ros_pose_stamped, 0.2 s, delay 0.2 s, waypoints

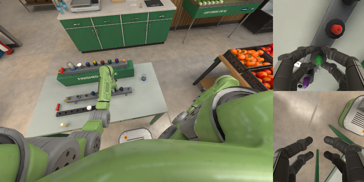R 268 -531 970, -1 0 -100, -42 91 0, 22, tips 18 -19 146, 18 19 147, -18 19 146, -18 -19 146. L 533 115 896, 0 0 -100, 91 42 0, 10, tips 19 12 145, 18 -14 145, -18 -11 145, -18 12 145. Base. Head -10 62. Camera 97 -13 1632, 46 -8 -88, -18 -98 0
right_pose: {position: {x: 0.2682, y: -0.5311, z: 0.9701}, orientation: {x: 0.218, y: -0.976, z: 0.000, w: 0.003}}
right_gripper: {position: 0.0224}
right_thumb: {thumb_x: 0.0184, thumb_y: -0.0191, thumb_z: 0.1463}
right_index: {index_x: 0.0184, index_y: 0.0193, index_z: 0.1466}
right_middle: {middle_x: -0.0184, middle_y: 0.0193, middle_z: 0.1464}
right_ring: {ring_x: -0.0184, ring_y: -0.0193, ring_z: 0.1464}
left_pose: {position: {x: 0.5334, y: 0.1152, z: 0.8962}, orientation: {x: -0.538, y: -0.843, z: 0.001, w: 0.001}}
left_gripper: {position: 0.0098}
left_thumb: {thumb_x: 0.0194, thumb_y: 0.0120, thumb_z: 0.1452}
left_index: {index_x: 0.0184, index_y: -0.0138, index_z: 0.1453}
left_middle: {middle_x: -0.0184, middle_y: -0.0114, middle_z: 0.1449}
left_ring: {ring_x: -0.0184, ring_y: 0.0122, ring_z: 0.1450}
base: {forward: 0.0000, left: 0.0000, turn_left: 0.000}
head: {pan: -0.179, tilt: 1.080}

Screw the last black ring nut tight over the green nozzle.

right_pose: {position: {x: 0.2681, y: -0.5311, z: 0.9701}, orientation: {x: 0.213, y: -0.977, z: 0.000, w: 0.001}}
right_gripper: {position: 0.0221}
right_thumb: {thumb_x: 0.0184, thumb_y: -0.0192, thumb_z: 0.1463}
right_index: {index_x: 0.0184, index_y: 0.0188, index_z: 0.1465}
right_middle: {middle_x: -0.0184, middle_y: 0.0186, middle_z: 0.1461}
right_ring: {ring_x: -0.0184, ring_y: -0.0180, ring_z: 0.1459}
left_pose: {position: {x: 0.5336, y: 0.1156, z: 0.8972}, orientation: {x: -0.801, y: -0.599, z: 0.000, w: 0.000}}
left_gripper: {position: 0.0000}
left_thumb: {thumb_x: 0.0183, thumb_y: 0.0049, thumb_z: 0.1420}
left_index: {index_x: 0.0184, index_y: 0.0001, index_z: 0.1394}
left_middle: {middle_x: -0.0184, middle_y: 0.0003, middle_z: 0.1397}
left_ring: {ring_x: -0.0184, ring_y: -0.0002, ring_z: 0.1394}
base: {forward: -0.0003, left: -0.0001, turn_left: 0.000}
head: {pan: -0.181, tilt: 1.078}
